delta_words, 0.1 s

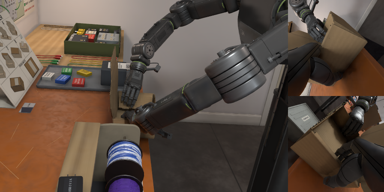R -3 529 1088, -24 97 -6, 0 -6 -100, 49, tips 13 10 105, 18 72 106, 3 71 105, -10 69 102, -23 70 92. L 0 550 889, -38 89 24, 1 26 -96, 5, tips 11 -31 103, 17 -47 104, 3 -49 105, -11 -52 102, -23 -55 92. Base. Camera 563, 4 42 91, 100 -9 0

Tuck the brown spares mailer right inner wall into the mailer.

R left 1 down 14 away 1 tipaway 3 ccw 1 close 4t500503499i500497500m500497499r500497500l500498500 L down 2 tipaway 0 close 5t502481492i500509496m500506497r501502499l500502500 B500500500
